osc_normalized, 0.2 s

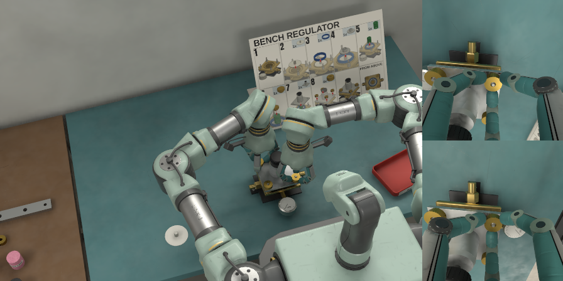R 441 -41 84, 0 0 -100, -91 41 0, 22, tips 0 -19 145, 17 10 145, -16 8 145. L 521 40 84, 0 0 -100, 81 58 0, 22, tips 0 20 145, 16 -9 145, -16 -10 145. Base. Camera -473 340 1523, 61 -10 -79, -26 -96 -7

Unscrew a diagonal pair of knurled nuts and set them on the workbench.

[-0.002, 0.002, -0.001, 0.001, -0.001, -0.015, 0.68, 0.000, -0.013, 0.006, -0.003, -0.004, 0.002, 0.002, 0.008, 0.002, 0.001, 0.000, 0.000, 0.003, 0.002, -0.016, 0.69, 0.000, 0.013, 0.007, -0.009, -0.003, 0.002, 0.004, 0.007, -0.001, 0.000, 0.000, 0.000]
